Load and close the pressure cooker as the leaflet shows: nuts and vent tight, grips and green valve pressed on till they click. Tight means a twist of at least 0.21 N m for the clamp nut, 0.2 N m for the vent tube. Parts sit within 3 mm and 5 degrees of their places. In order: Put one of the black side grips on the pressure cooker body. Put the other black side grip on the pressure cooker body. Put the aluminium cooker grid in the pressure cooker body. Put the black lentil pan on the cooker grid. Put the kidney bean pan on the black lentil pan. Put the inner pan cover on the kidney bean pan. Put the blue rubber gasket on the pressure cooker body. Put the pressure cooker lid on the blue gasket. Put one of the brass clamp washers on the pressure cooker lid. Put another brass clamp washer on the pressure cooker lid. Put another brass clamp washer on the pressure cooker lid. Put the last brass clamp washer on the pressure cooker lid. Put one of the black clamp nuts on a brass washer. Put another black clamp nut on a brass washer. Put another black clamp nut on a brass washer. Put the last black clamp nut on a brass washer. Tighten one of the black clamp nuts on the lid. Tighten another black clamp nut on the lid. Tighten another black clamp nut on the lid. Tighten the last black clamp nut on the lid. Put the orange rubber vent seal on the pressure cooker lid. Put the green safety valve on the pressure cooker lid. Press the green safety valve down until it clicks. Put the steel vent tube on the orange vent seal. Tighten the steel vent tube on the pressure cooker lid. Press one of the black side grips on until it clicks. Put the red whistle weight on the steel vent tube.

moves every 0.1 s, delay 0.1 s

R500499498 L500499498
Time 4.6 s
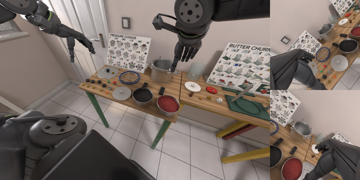C546 R544544325500600500557500582081t513490603i518589604m503590605r489590602l476588586e571492241 L449544342500600500443500418081t513510603i518411604m503410605r489410602l476412586e394522266 E534545

R500498498 L500498498
R500494498e499495501 L500494498e500495500
R501488498e499489501 L501488499e500489501
R501481499e500481501 L501481499e500481501
R501475498e500476501 L501475498e500476501
R500469498e499473501 L500469498e500472501
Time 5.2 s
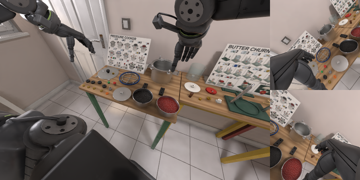C546 R544544325500600500557500582081t513490603i518589604m503590605r489590602l476588586e571492241 L449544342500600500443500418081t513510603i518411604m503410605r489410602l476412586e394522266 E534545

R500465498e499472500 L500465498e501471501
R500466498e499472500 L500466498e501471501
R500469498e499472501 L500468498e500472501
R500471499e499472501 L501471498e500472501
R500471499e499472501 L501470499e500472501
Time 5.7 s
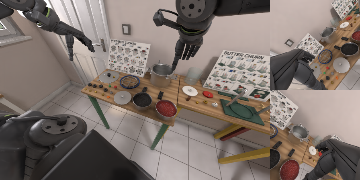C546 R544542325500600500557500582081t513490603i518589604m503590605r489590602l476588586e571492241 L449542342500600500443500418081t513510603i518411604m503410605r489410602l476412586e394521266 E534545

R501472499e499472501 L501472499e500472500
R501471498e500472501 L500471499e500472500
R501472498e500472501 L500472498e499473500
R500471498e500472501 L500471498e499472500
R500471498e499471501 L500471498e500472500
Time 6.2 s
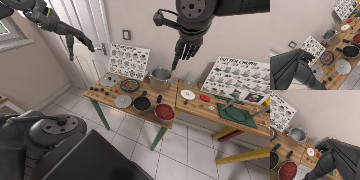C546 R544543325500600500557500582081t513490603i518589604m503590605r489590602l476588586e571492241 L449542342500600500443500418081t513510603i518411604m503410605r489410602l476412586e394521266 E534545

R500471498e499471501 L501470498e500471500
R500471498e499471501 L501471498e500471500
R500470498e499471501 L501470498e500471500
R501470498e499471501 L500470498e500472500
R501471498e499472501 L500470498e500472500
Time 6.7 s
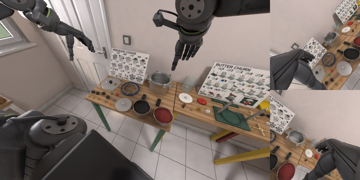C546 R544543325500600500557500582081t513490603i518589604m503590605r489590602l476588586e571492241 L449542342500600500443500418081t513510603i518411604m503410605r489410602l476412586e394521266 E534545

R501472498e500472501 L500472498e500473500
R500472498e500472501 L500472498e500472500
R500473498e500472501 L500473498e499472500
R500476498e499472501 L501476498e499473500
R500482498e499477501 L501481498e499478500
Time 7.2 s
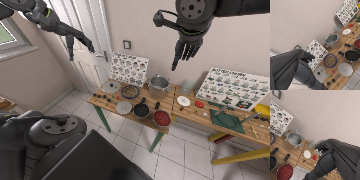C546 R544543325500600500557500582081t513490603i518589604m503590605r489590602l476588586e571492241 L449542342500600500443500418081t513510603i518411604m503410605r489410602l476412586e394521266 E534545

R500489498
hold
hold
hold
R501498498 L500498498 B501501500
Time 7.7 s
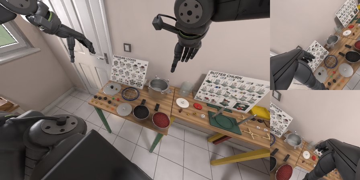C546 R544545325500600500557500582081t513490603i518589604m503590605r489590602l476588586e571492241 L449544342500600500443500418081t513510603i518411604m503410605r489410602l476412586e394522266 E534545

L500498498 B507506502
B517516506
B528526510
B536534513
B542540515
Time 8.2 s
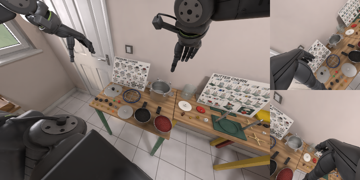C545 R544544326500600501557500582081t513490603i518589604m503590605r489590602l476588586e570493241 L449543343500600501443500418081t513510603i518411604m503410605r489410602l476412586e394522267 E534545

B546543516
B547544516
B544541516
B539536514
B531529511
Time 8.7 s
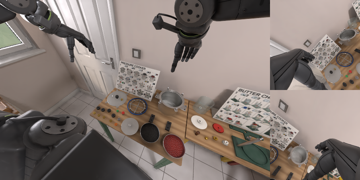C546 R544545325500600499557501582081t513490603i518589604m503590605r489590602l476588586e571492236 L449544342500600499443499418081t513510603i518411604m503410605r489410602l476412586e395522262 E534545

B521520507
B511510504
B508506503
B514509505
B526517508
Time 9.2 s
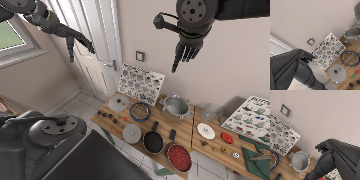C546 R544544324500600500557500582081t513490603i518589604m503590605r489590602l476588586e571492239 L449543341500600500443500418081t513510603i518411604m503410605r489410602l476412586e394522264 E534545

B538525512
B547531516
B552535518
B553536518
B551535517
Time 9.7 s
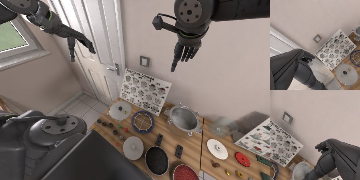C546 R544545326500600499557501582081t513490603i518589604m503590605r489590602l476588586e570492236 L449544342500600499443499418081t513510603i518411604m503410605r489410602l476412586e394521262 E534545

B546531515
B538525513
B527517509
B515509505
hold
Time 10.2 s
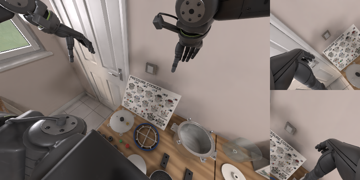C546 R544544324500600500557500582081t513490603i518589604m503590605r489590602l476588586e571492237 L449544341500600500443500418081t513510603i518411604m503410605r489410602l476412586e394522262 E534545

hold
hold
hold
hold
hold
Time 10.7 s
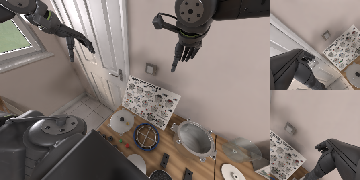C546 R544544325500600500557500582081t513490603i518589604m503590605r489590602l476588586e571492242 L449543342500600500443500418081t513510603i518411604m503410605r489410602l476412586e394522267 E534545

hold
hold
hold
hold
hold
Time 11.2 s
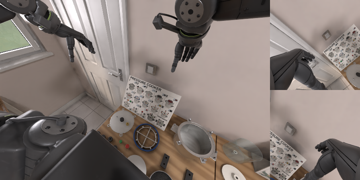C546 R544544325500600500557500582081t513490603i518589604m503590605r489590602l476588586e571492241 L449544342500600500443500418081t513510603i518411604m503410605r489410602l476412586e394522266 E534545

hold
hold
E497501
E479508
E448519
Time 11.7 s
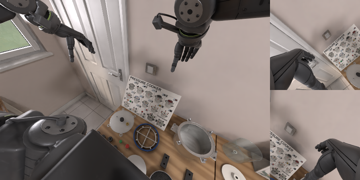C546 R543544326500600500557500582081t513490603i518589604m503590605r489590602l476588586e571492241 L448544342500600500443500418081t513510603i518411604m503410605r489410602l476412586e394522265 E534545

E415532
E392540
E389541
E408534
E441522
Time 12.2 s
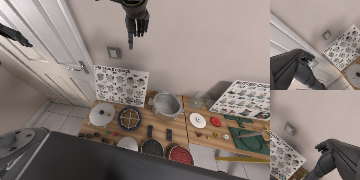C555 R497541335500600500516500599081t513490603i518589604m503590605r489590602l476588586e558489271 L404540309500600500484500401081t513510603i518411604m503410605r489410602l476412586e388518216 E509555

hold
hold
hold
hold
hold
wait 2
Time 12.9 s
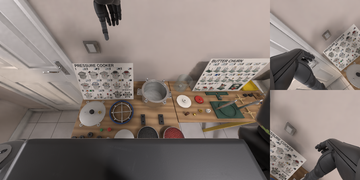C559 R482540334500600500501500600081t513490603i518589604m503590605r489590602l476588586e551488279 L394539294500600500499500400081t513510603i518411604m503410605r489410602l476412586e392517200 E500558

Rr500498500
Ri501500500m501500500r500479500l501492504
Ri502500500r501454487l503466504
Rm502500500r502451465l506448486
Rr502468455l505457464
Rr501491470l503480464
